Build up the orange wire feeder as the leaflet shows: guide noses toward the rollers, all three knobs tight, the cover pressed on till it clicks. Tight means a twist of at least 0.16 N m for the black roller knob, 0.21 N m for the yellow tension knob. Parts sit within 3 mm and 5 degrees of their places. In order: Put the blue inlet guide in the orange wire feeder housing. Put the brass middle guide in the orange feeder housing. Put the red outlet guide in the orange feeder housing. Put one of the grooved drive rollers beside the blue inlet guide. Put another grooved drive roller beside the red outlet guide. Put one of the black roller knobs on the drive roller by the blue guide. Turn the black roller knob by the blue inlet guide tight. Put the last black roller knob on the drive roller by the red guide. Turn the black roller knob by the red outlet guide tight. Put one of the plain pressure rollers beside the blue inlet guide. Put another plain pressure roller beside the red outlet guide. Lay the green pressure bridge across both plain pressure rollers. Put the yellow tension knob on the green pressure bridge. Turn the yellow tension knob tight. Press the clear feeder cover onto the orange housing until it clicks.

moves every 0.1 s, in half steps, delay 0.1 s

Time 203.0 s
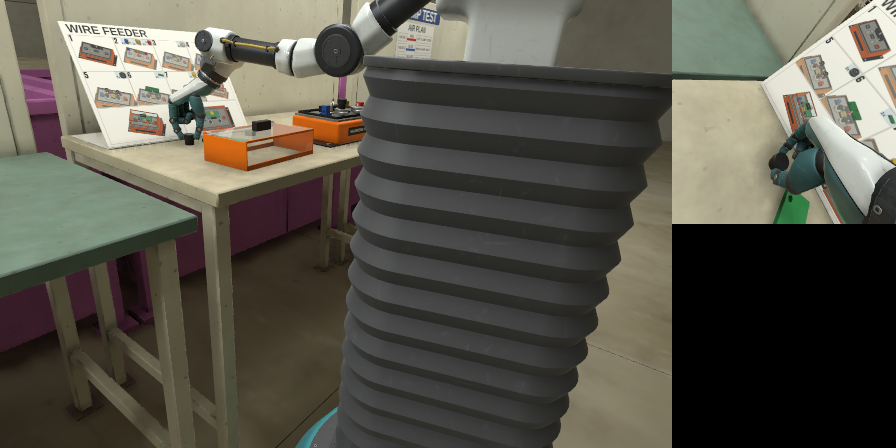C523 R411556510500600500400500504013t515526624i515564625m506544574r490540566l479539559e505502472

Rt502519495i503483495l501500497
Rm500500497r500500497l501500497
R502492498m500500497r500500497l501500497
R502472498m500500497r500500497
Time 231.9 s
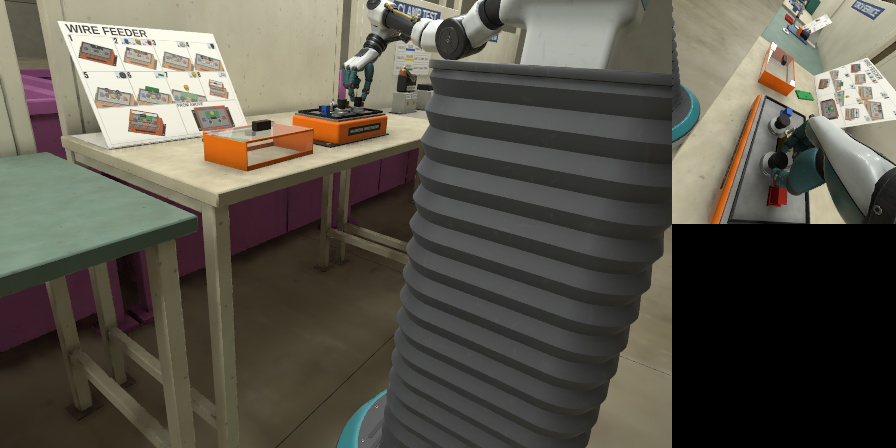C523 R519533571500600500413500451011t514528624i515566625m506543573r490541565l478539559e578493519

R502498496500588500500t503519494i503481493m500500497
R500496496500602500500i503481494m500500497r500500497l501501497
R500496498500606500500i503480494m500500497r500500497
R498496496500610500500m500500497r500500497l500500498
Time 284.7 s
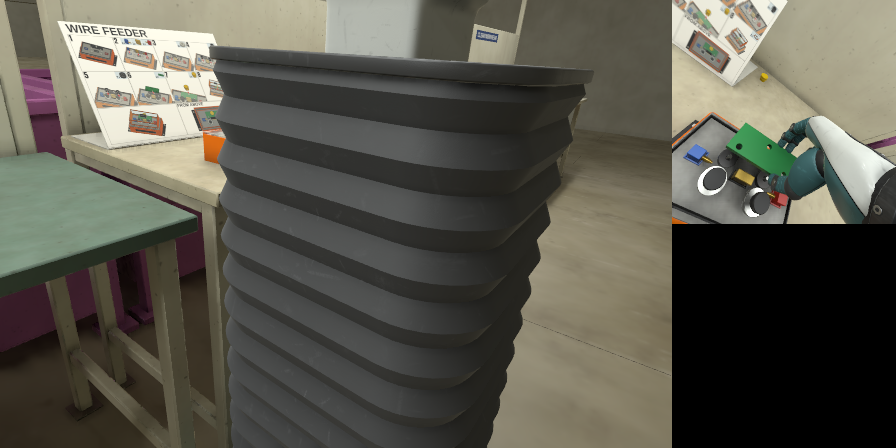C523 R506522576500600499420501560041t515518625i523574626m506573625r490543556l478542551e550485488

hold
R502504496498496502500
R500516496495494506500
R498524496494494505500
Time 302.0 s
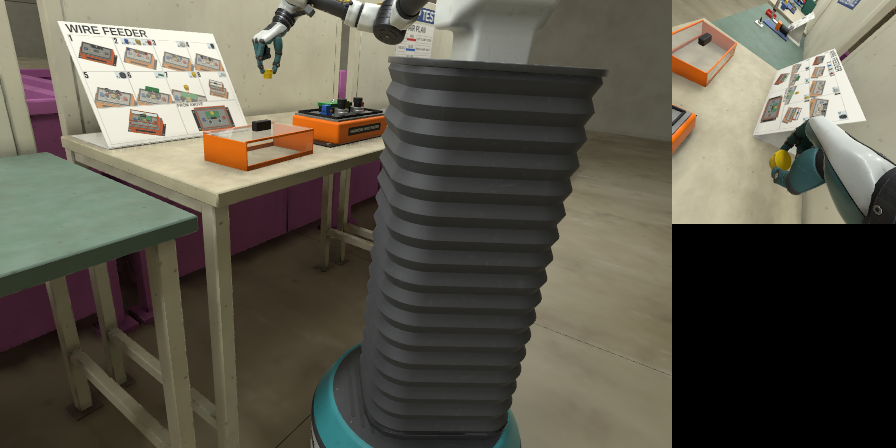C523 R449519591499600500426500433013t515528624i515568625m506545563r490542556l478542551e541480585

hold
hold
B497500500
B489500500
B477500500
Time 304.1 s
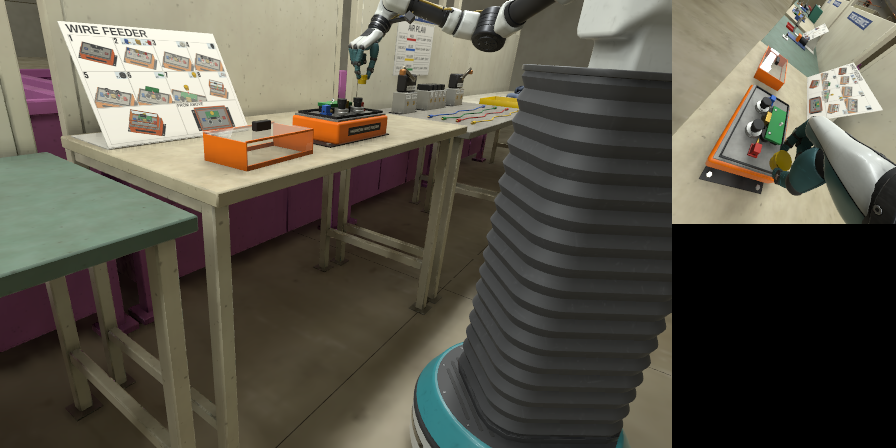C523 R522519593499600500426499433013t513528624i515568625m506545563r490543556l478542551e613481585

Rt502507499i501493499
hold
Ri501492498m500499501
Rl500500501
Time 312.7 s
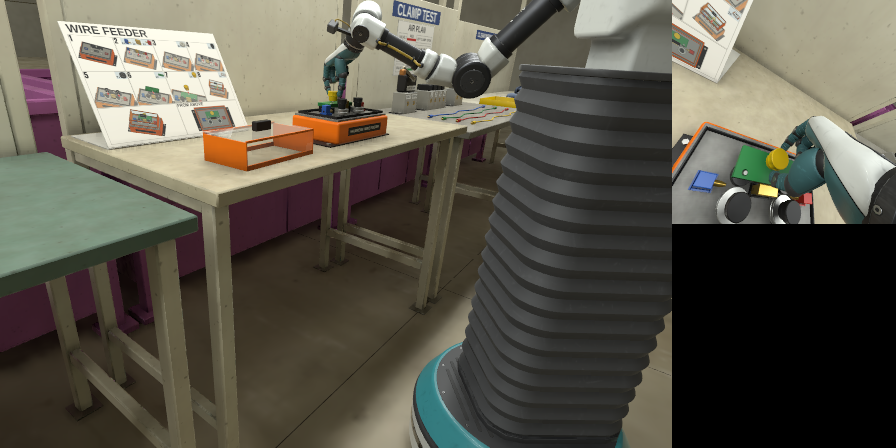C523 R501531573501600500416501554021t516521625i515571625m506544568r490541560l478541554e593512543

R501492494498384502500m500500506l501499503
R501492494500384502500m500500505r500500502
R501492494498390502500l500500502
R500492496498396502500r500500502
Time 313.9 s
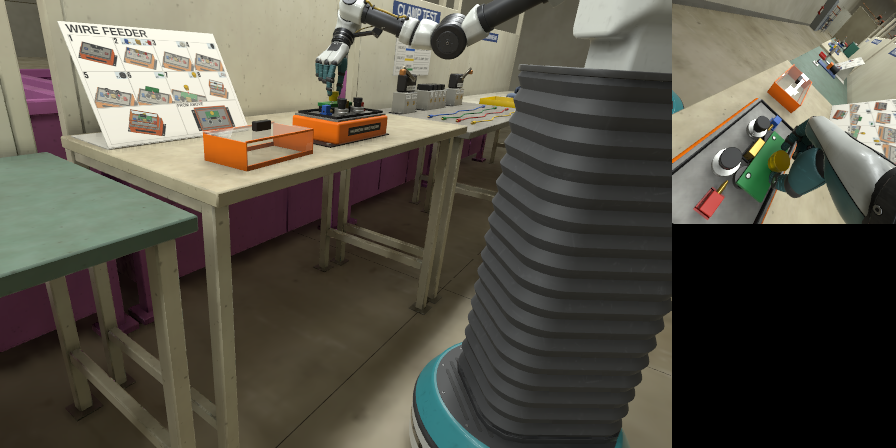C523 R501530572500600500454500411022t516521625i515573625m506543574r490540566l479539559e579488558

R502496496500500500500
hold
hold
Rt500506499i500496500
R502496498500502500500
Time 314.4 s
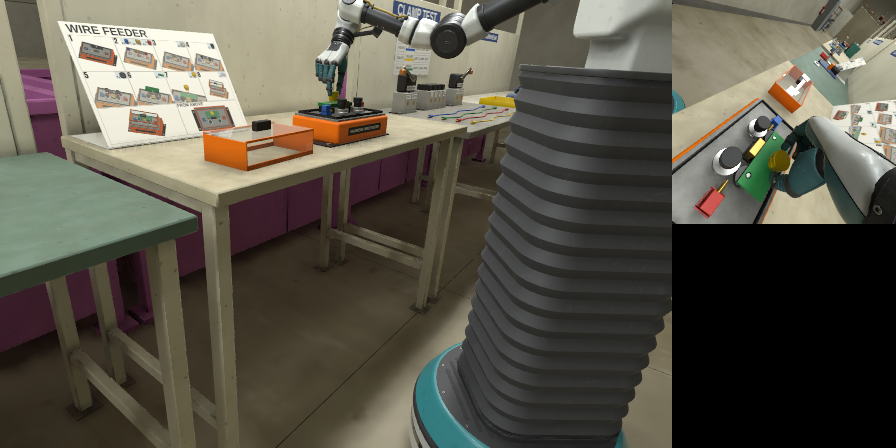C523 R501530572500600500454500411018t516524624i515571625m507543574r490540566l479539559e579488558

Ri500496500
R504496498500508500500t499503500i499496500
R504496498502528500500i500497499
R504496498502550500500t501510498i502490498m500500498r500500498l500500498
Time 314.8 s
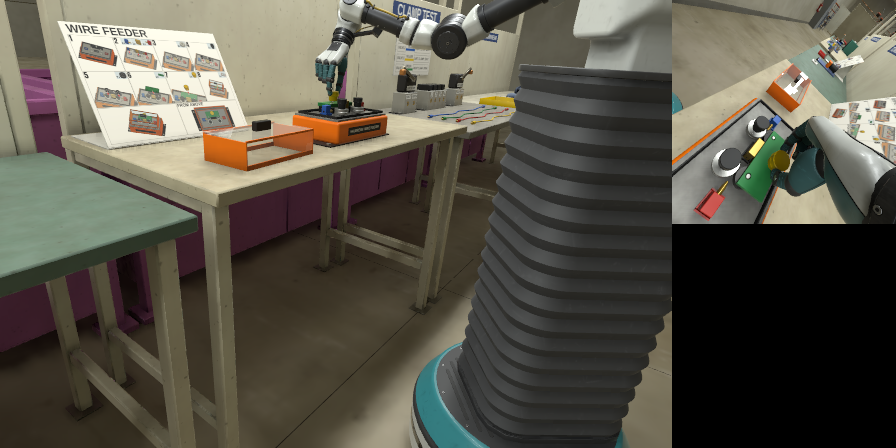C523 R501530572500600500442500418015t514526624i515569625m507543574r490540566l479539559e582491559

R504496498500572500500t502517495i503483495m500500497r500500497
R504496498500590502500t503518495i502481495m500500497r500500497l501500497
R502496498500598502500t503518495i502480494m500500497r500500497
R502496498500600500500m500500497r500500497l501501498
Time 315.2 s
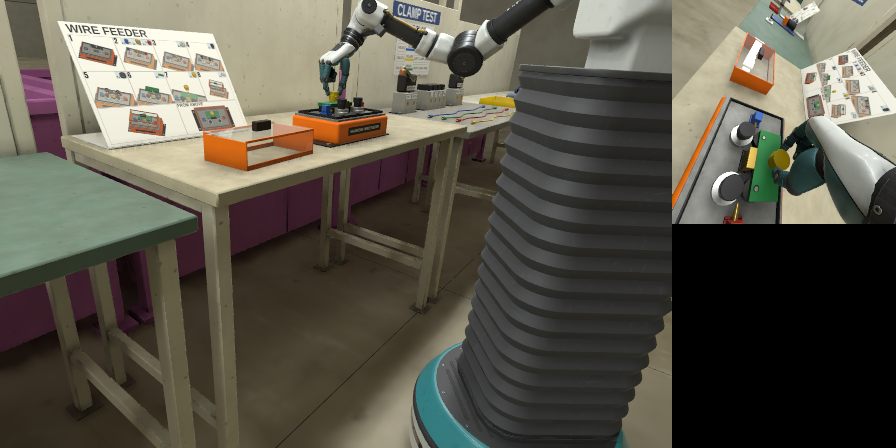C523 R501530572500600500405500468013t515528624i516568625m507543570r490540562l479539556e596501563

R502496498500602500500m500500497r500500497l500500498
R502496498500608500500m500500497r500500497l500500498
R502496498502610500500
R502496500502614500500m500500497r500501497l500501498
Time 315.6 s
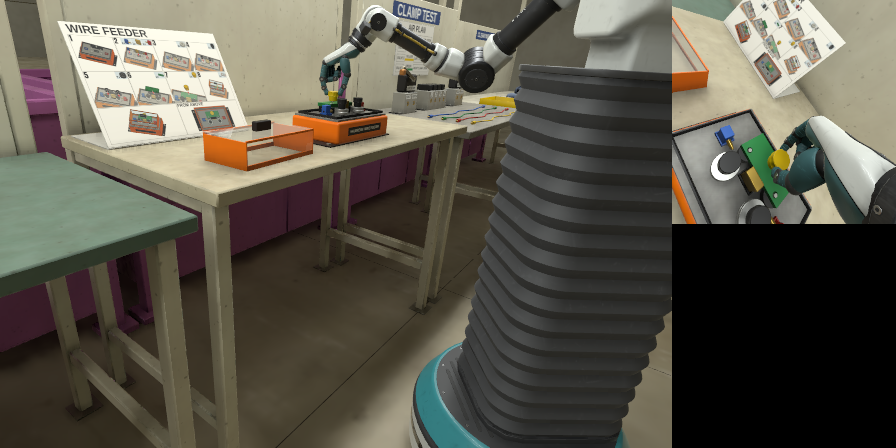C523 R501530572500600499406500534013t515528624i516568625m507543567r490540559l479540554e597511551

R502496500502620500500
R502496500502624498500
R502496498502624498500m500501498r500501499l500501499
R502496498502616498500
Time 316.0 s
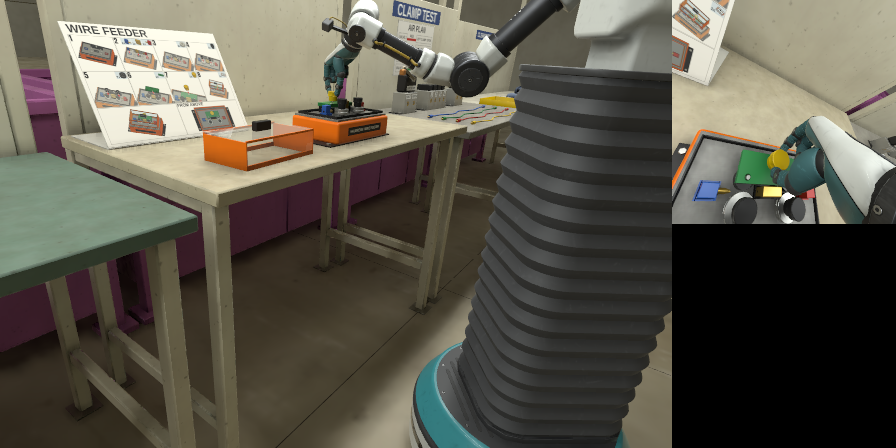C523 R500530572500600499476501597013t516528624i516568625m507544564r490541557l478541552e583509532

R504496500502608498500
R504496500502582500500m500501499r499501499
R504496498502556500500
R504496498500530500500
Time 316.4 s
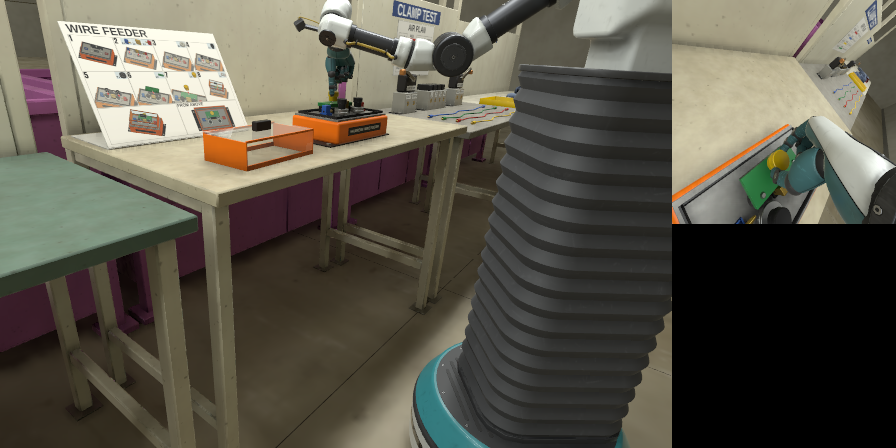C523 R500530572500600500529500596014t516527624i516567625m507545562r490542556l478542551e571498526

hold
hold
R504496498t501515496i501485496
R504496498500494500500t500506499i500494499
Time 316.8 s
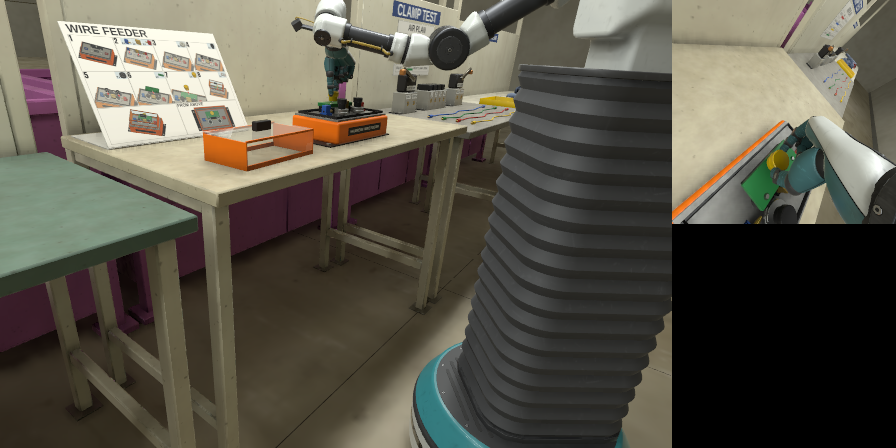C523 R500530572500600500531500595014t516527624i515567625m507545562r490542556l478542551e569496526

R504496498500472500500t500499500i500501500
R504496498500446500500t500497500i501503500
R504498498500414500500t499497500i501504500
R502496500500392500500
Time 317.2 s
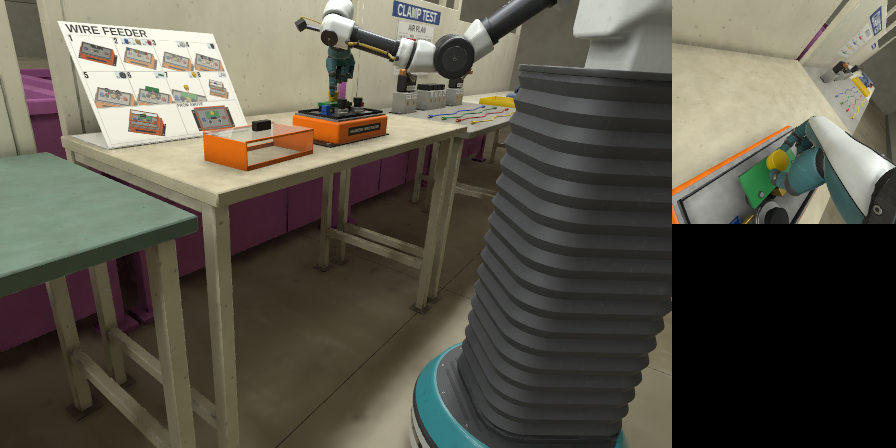C523 R501530572501600500496500600019t516524625i516571625m507545562r490542556l478542551e577505528

R502496500500378502500t499497500i500501500m500499503r500499502l500500502
R502496498500374502500t499498500i499500500m500499506r501497503l500499504
R502496496500378502500r500499506l500499503
R500494496500380502500m500500506r500500504l501497504
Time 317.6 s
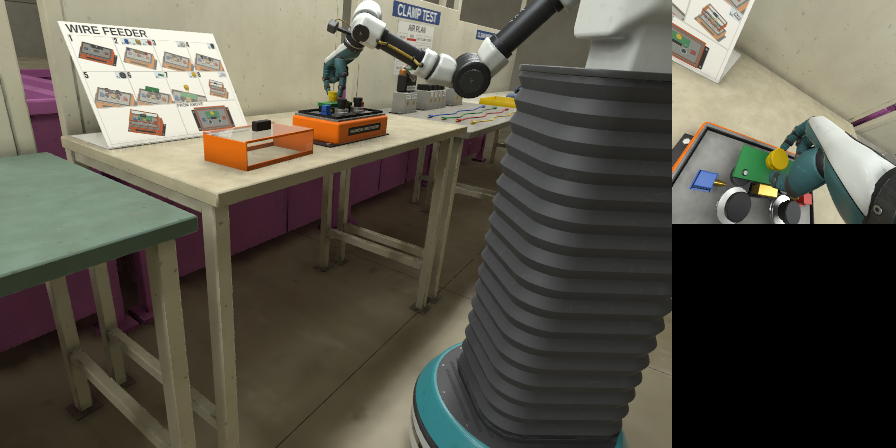C523 R501531572501600500422501562021t515522625i515572625m507544567r490540560l478541555e593513542

R500494496498384502500m500500506r500499503l501499504
R500494496498386502500m500499505r500500502l501499503
R502494496498390502500m500500502r500500502
R502492496498398502500m500500501r500500502l500500501
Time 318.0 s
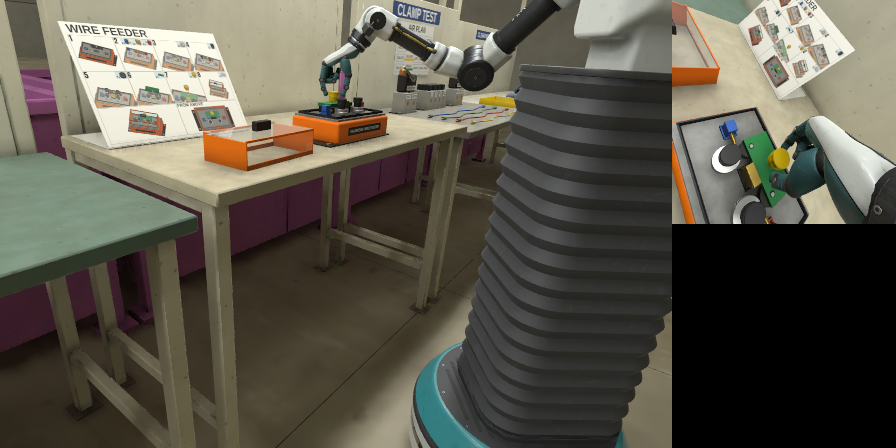C523 R501531572501600501401501486021t515521625i515572625m507543573r490540564l479539558e598505560

R500492496498400502500r500500502
R500494498498402502500
R500494498498404502500
R502494496498424502500
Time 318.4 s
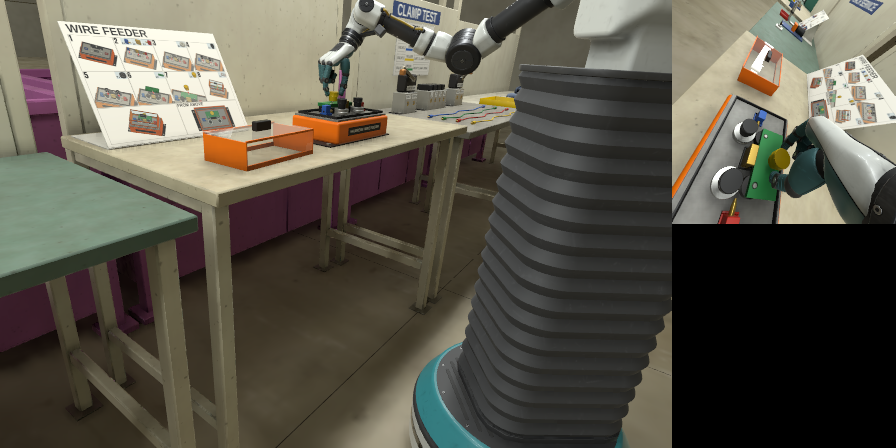C523 R501530572500600500439500421021t515521625i515572625m507544574r490540565l478539559e587494561

R503494494498446500500
R504494496500472500500
hold
hold
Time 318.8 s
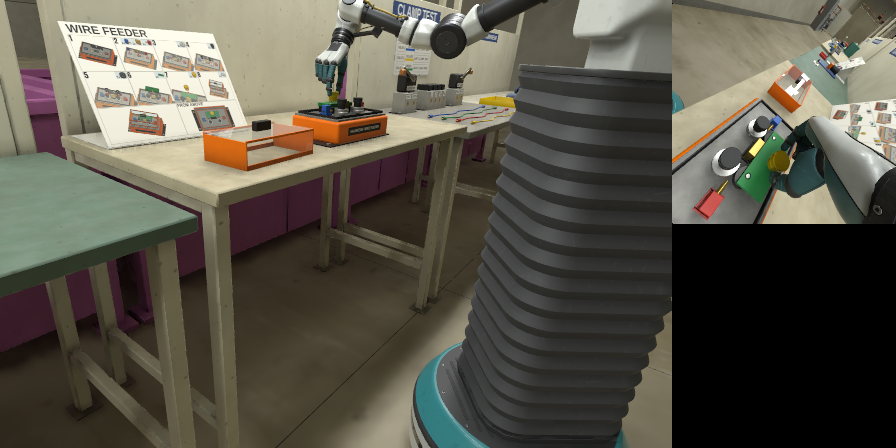C523 R501530572500600500454500411021t515521625i515572625m507544574r490540565l478539559e579488558

hold
R502496498500500500500
hold
hold
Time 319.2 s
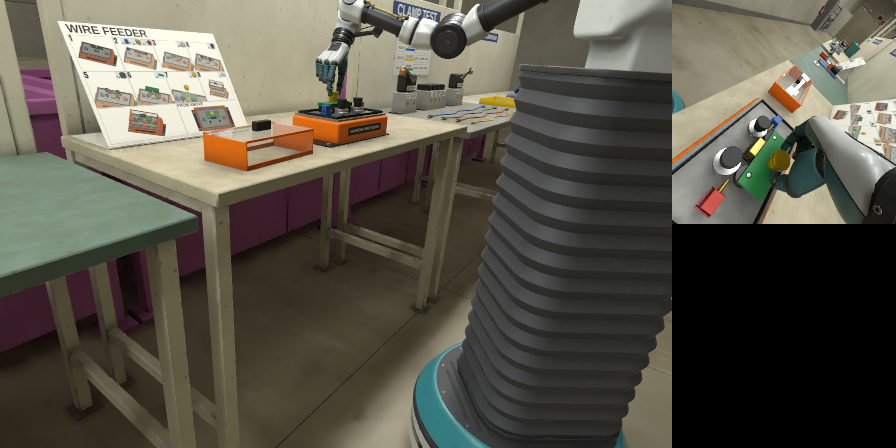C523 R501530572500600500454500411021t515521625i515572625m507544574r490540565l478539559e579488558

Rt500506500i500495500
R504496498500502500500
R504496498500504500500t500505500i500495500
R502496498502508500500t500501500i500498500
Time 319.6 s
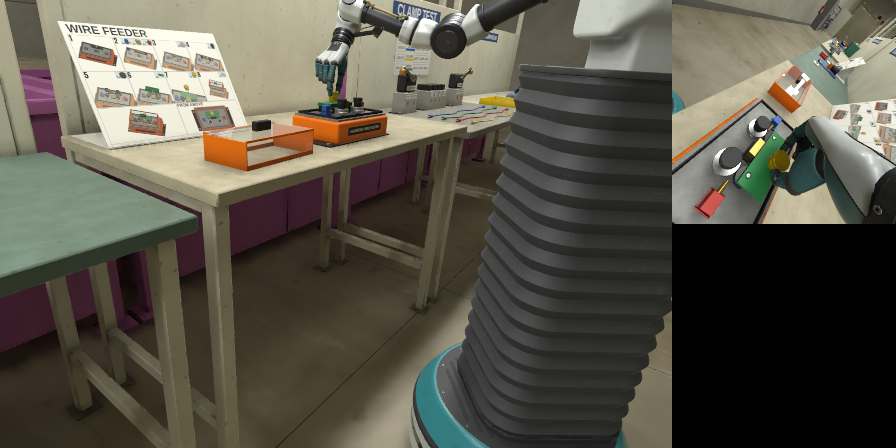C523 R501530572500600500452500412016t515526625i515569626m507544574r490540565l478539559e579488558

R502498498502526500500t500508498i501490498m500500499r500501499l501500499
R504498498500550500500t501516495i502483495m500500497r500500497l501500497
R504496498500574500500t502520494i503479493r500500497
R502496498500590500500m500500497r500500497l501500497
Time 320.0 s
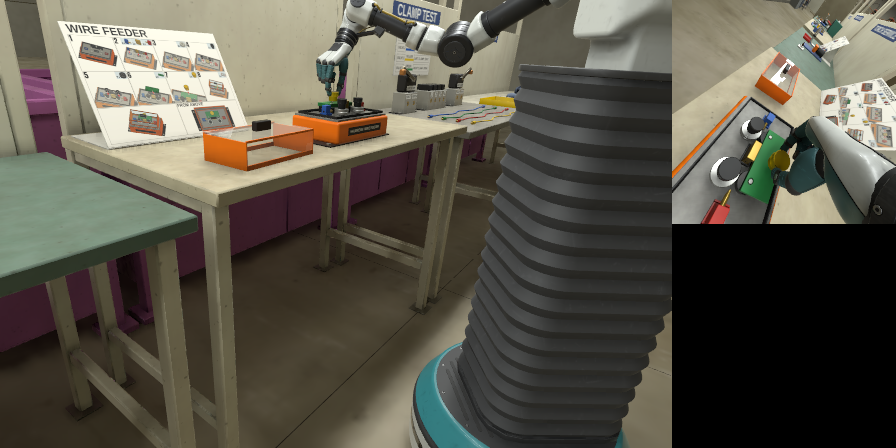C523 R501530572501600500427501431013t515528624i515568626m507544571r490540563l479539557e589496562

R502496498500598502500t503519494i503479493m500500497r500500497
R502496498500602502500m500500497l500501498
R502496498502604500500m500500497r500500497l500500498
R502496498502606500500
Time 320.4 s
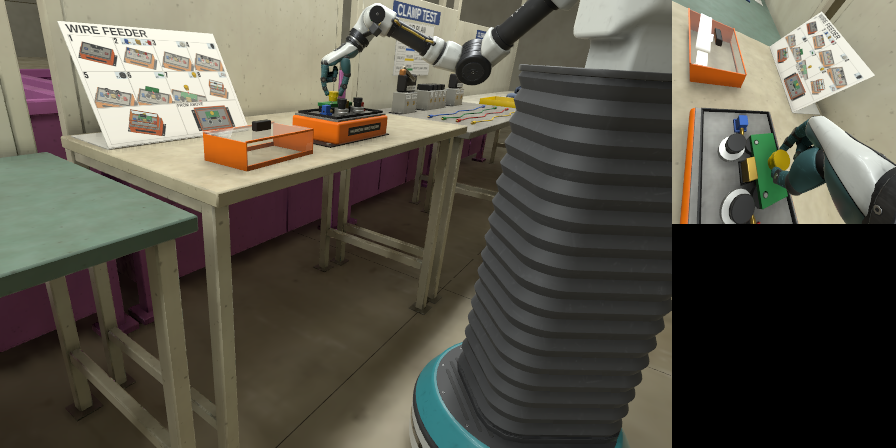C523 R501530572500600500400500506013t516528624i516568625m507544567r490540559l479540554e599507558

R502496498500608500500m500500497r500501497l500501498
R502496500500614500500
R502496500502622498500m500500497
R502496498502624498500m500501498r500501499l500501499
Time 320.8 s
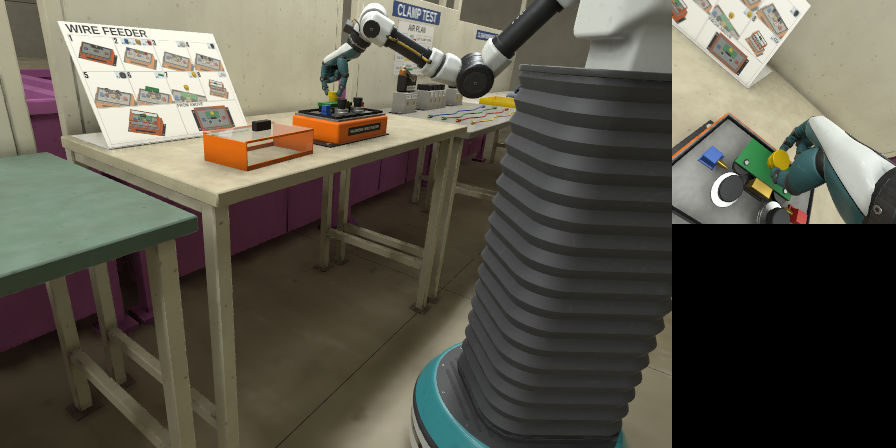C523 R500530572500600499429501570013t516527624i516567625m507544564r490541557l479541552e591512540

R502496498502622498500
R504496498502616498500
R504496498502608498500t501520494r499501499
R504496498502584498500
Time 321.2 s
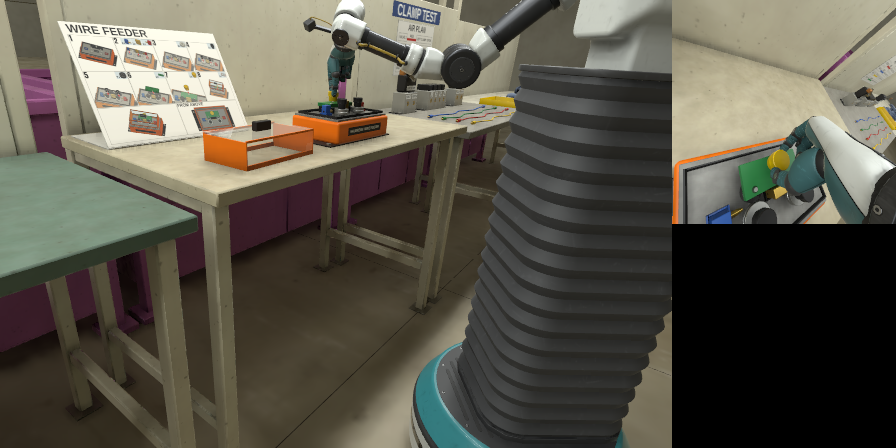C523 R500531572500600500512500599014t516527624i516567625m507545563r490542556l478541551e575503527

R504494498502558500500
R504494498500530500500
hold
hold
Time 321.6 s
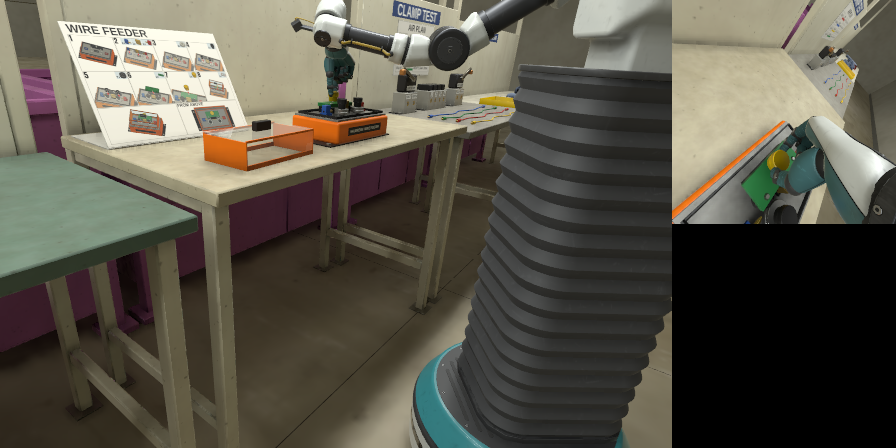C523 R500530572500600500531500595014t516527624i516567625m507545563r490542556l478541551e569496526

Rt501516496i501484496r500501500
R504496498500494500500t500506499i500494499
R504496498500472500500t500499500i500501500r500499500
R504496498500448500500t500497500i501503500r500499500
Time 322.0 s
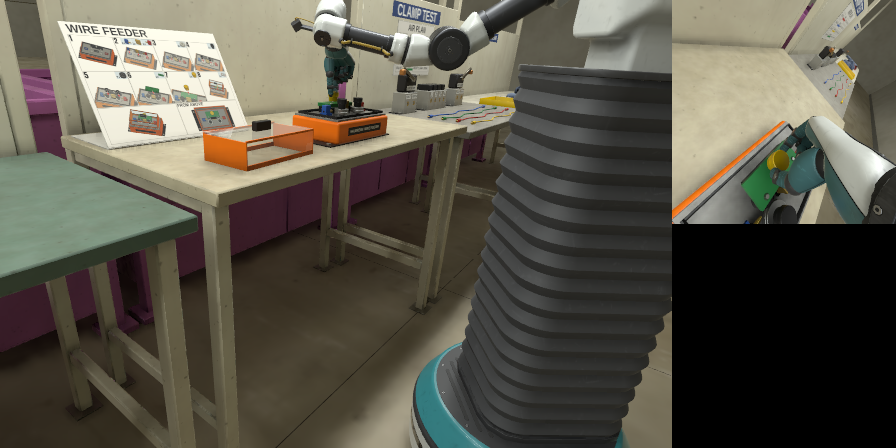C523 R500530572501600500524500597016t517526625i516568626m507545563r490542556l478542551e571498526

R504496498500418500500t499497500i501504500
R502496498500394502500
R502498500500380502500t499498500i499501500m500499502r500500502l500499501
R502496500500380502500t499498500m500499506r500500504
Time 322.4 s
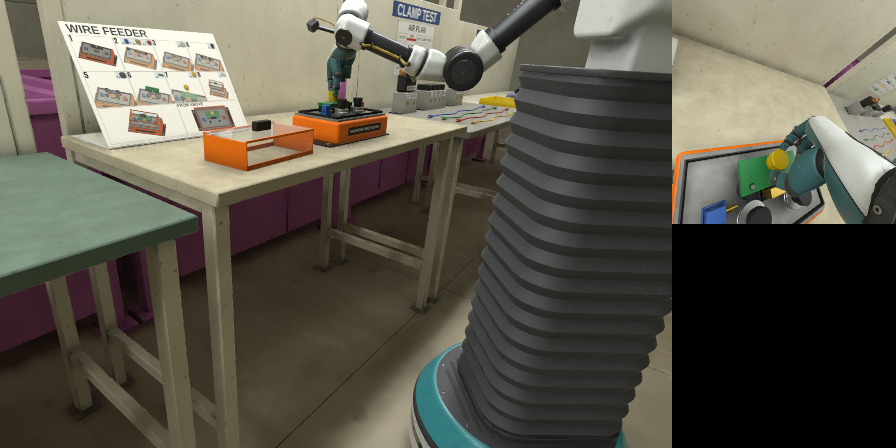C523 R501531572501600500457500590020t516523625i516572626m507544564r490542557l478541552e585511533

R502494498500380500500m500498507r500499503l501498505
R500494496500380502500i499500500m500500506r500499506l501499504
R500494496498382502500m499500505
R502494496498386502500r500500504l500500502
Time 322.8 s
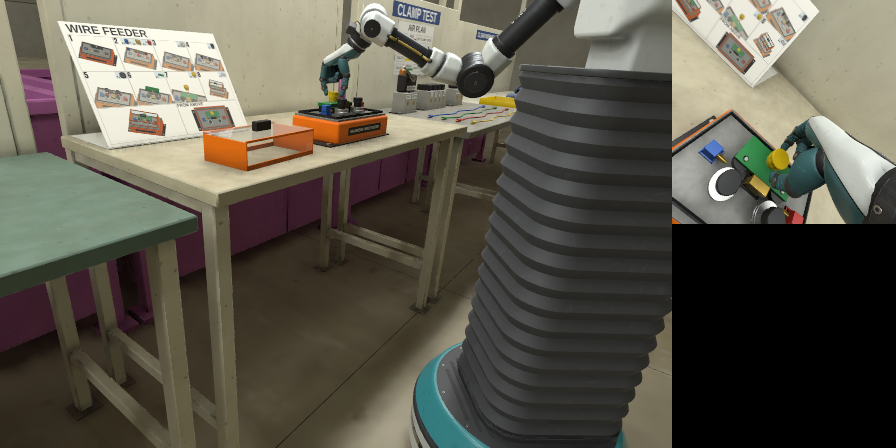C523 R501531572501600501404501527021t516521625i515572626m506543572r490540563l479540556e597510552

R502494496498390502500r500500502
R502494496498398502500m500501501r500500502l500500502
R500492498498400502500
R500492498498402502500l500500502
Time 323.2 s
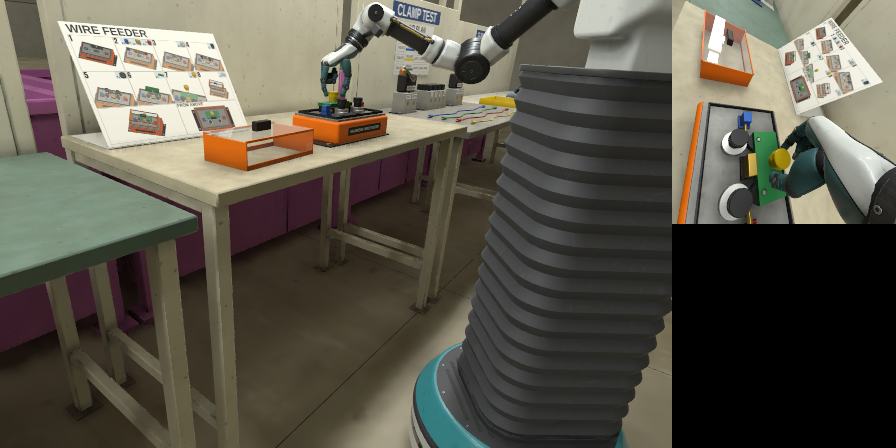C523 R501531572501600501411501454022t516521625i515573626m506543574r490540566l478539558e595501562

R500494498498404502500
R502494496498422502500l501500501
R502494496498444500500
R504494496500470500500
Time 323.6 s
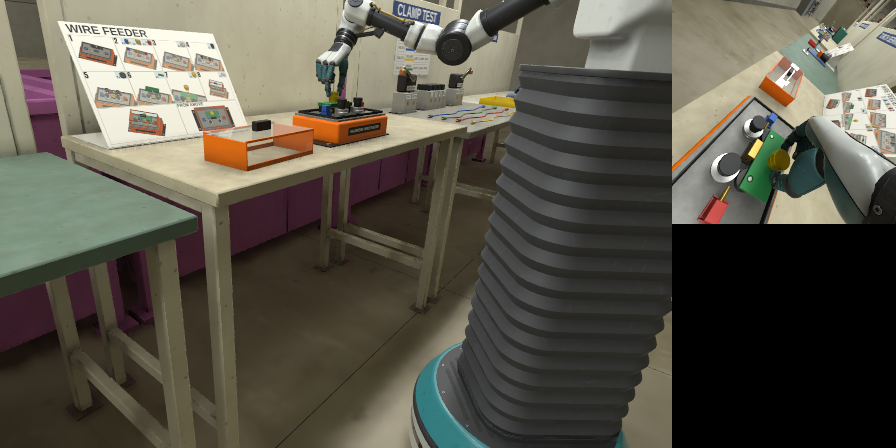C523 R501531572500600500452500412022t516521625i515572626m506544574r490540566l479539560e581490559

hold
hold
R504496500500500500500
R502496498
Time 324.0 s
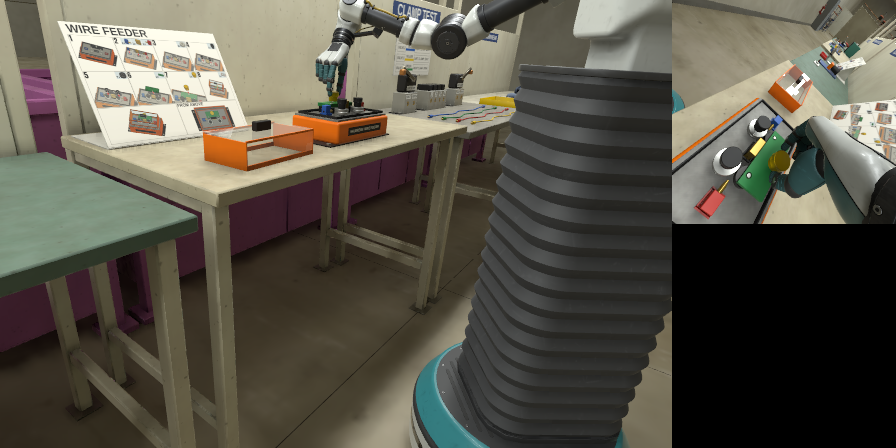C523 R501530572500600500454500411022t516521625i515572626m506544574r490540566l479539560e579488558

hold
hold
Rt499505500i500494500
R502496498500502500500
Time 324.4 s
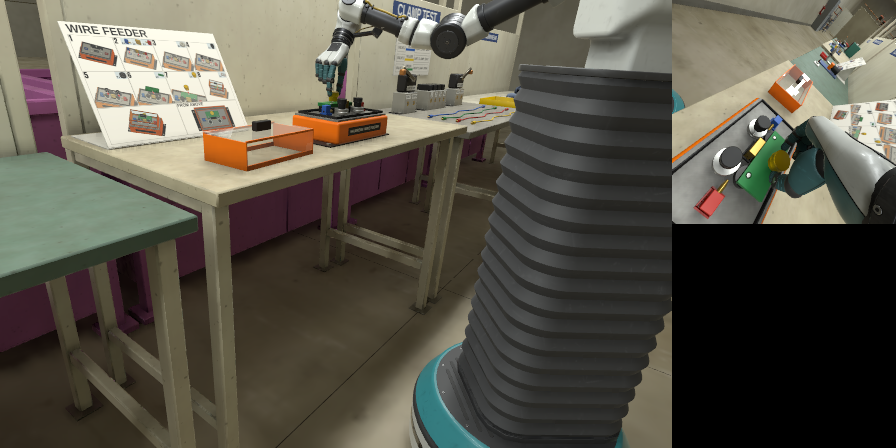C523 R501530572500600500454500411020t515522625i515571626m506544574r490540566l479539560e579488558

Rt500505500i500493500
R504496498500508500500t500505500i500498500
R504496498502528500500t501504499i501493498
R504496498502550500500t501512497i502486496m500500498r500500497l500500498
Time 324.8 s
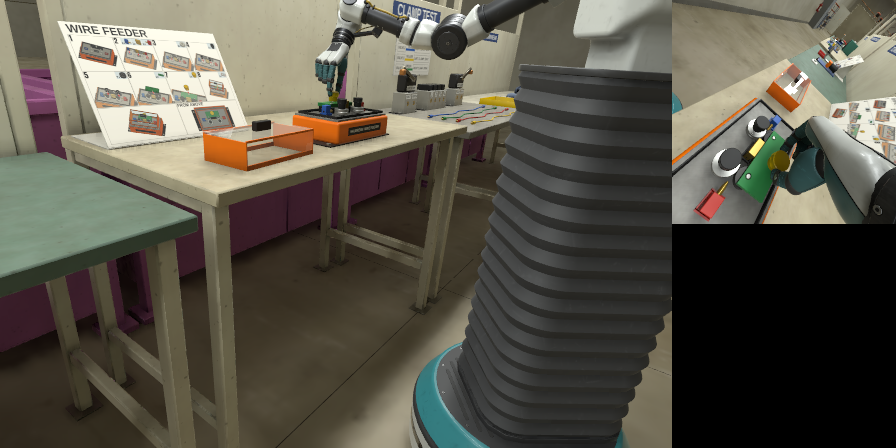C523 R501530572500600500442500418015t515526625i515568626m506544574r490540566l479539560e582491559

R502496498500572500500t502518494i503479493m500500497
R502496500500590500500t502519494i503478493m500500497r500500497l501500497
R504496498500598502500m500500497r500500497
R502496498500600502500m500500497r500500497l501500498
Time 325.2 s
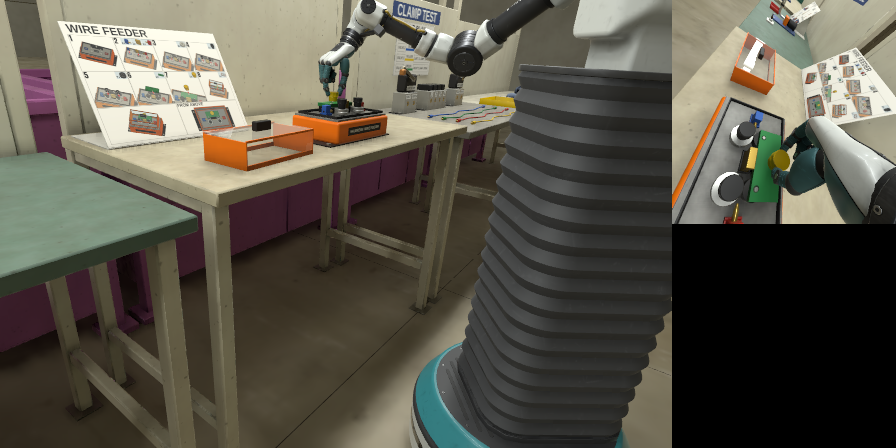C523 R501531572500600500408500461013t515528624i516568626m506544570r490540562l479539556e596501562

R502496498500598500500m500500497r500500497l500500498
R502496498502602500500t503518495m500500497r500500497l500500498
R502496498502610500500
R502496500500616500500m500500497r500501497l500501498
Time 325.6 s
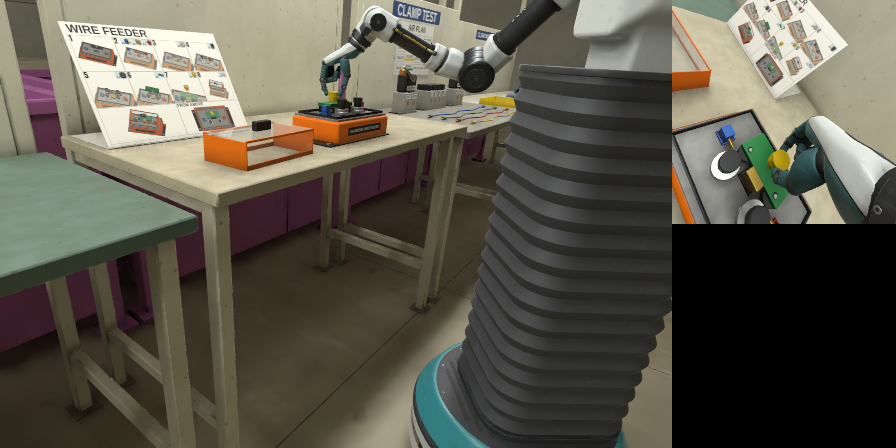C523 R500531572500600500406500533013t515527624i516567626m506544567r490540559l479540554e598511551

R502496500500618498500
R502496498502622498500m500500497l500501498
R502496498502622498500
R502496498502618498500t501519494i502480493m500501499r499501499l500501499
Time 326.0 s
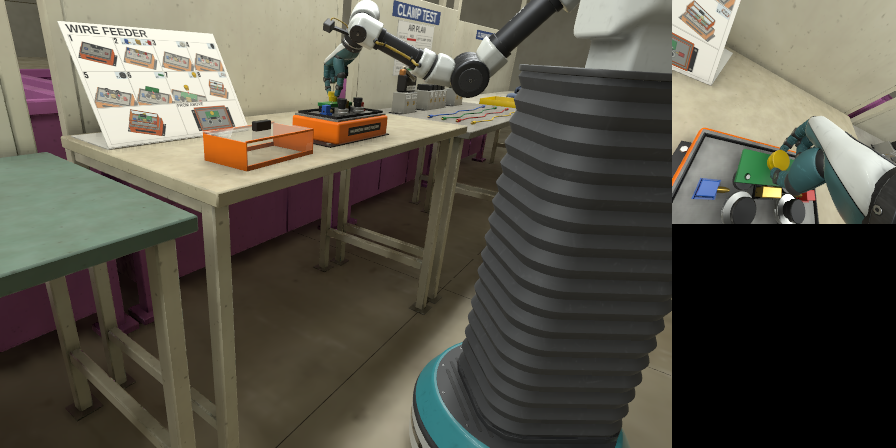C523 R500531572499600499463501593014t516527624i516567626m506544563r490541557l478541552e584510532

R502496498502610498500
R504496498502586498500
R504494498502560498500r500502499
R504494498500532500500
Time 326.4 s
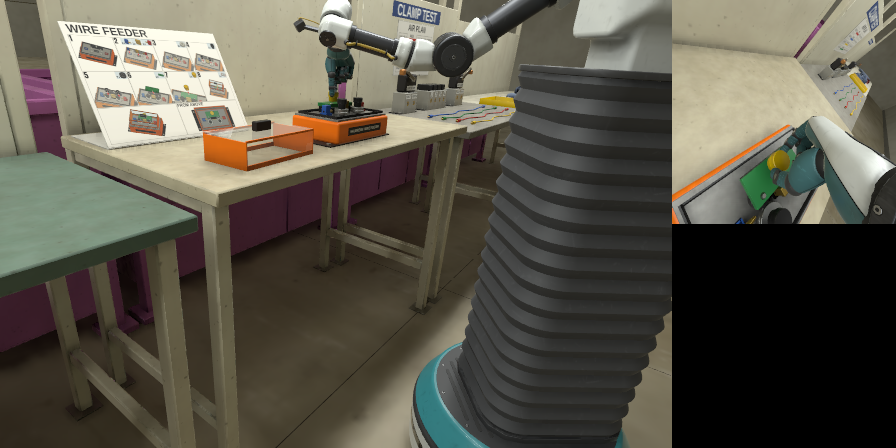C523 R500531572501600500528500596014t516526624i515566625m506545563r490543556l478542551e570498526

hold
hold
Rt501517495i503483495
R502496496500494500500t500507498i501493498
